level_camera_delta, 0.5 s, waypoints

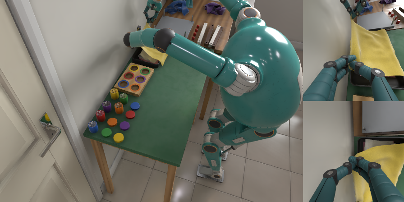R -8 849 1393, -29 95 10, 90 31 -31, 0, tips 0 -1 144, 12 -4 144, -12 2 147. L -70 879 1204, 11 62 78, 91 25 -32, 0, tips 0 -2 140, 12 -2 145, -12 -3 146. Base. Camera 1009, 1 76 65, 100 -1 0

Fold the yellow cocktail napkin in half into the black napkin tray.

R495499502500500501500t500529479i500481487m500474484 L494501500500500500500t500479485i500521488m500522486 B500500500
